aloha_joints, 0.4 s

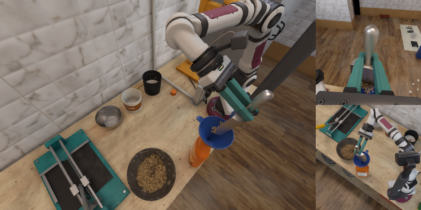R joints -28 16 76 -1 145 22, 179 307 467, -70 51 -50, 63 78 -8, 17. Camera 398 493 749, -1 -58 -81, -100 0 2
[-0.481, 0.284, 1.328, -0.014, 2.523, 0.383, 0.21]

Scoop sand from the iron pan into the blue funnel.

[-0.480, 0.279, 1.337, 0.004, 2.505, 0.393, 0.00]
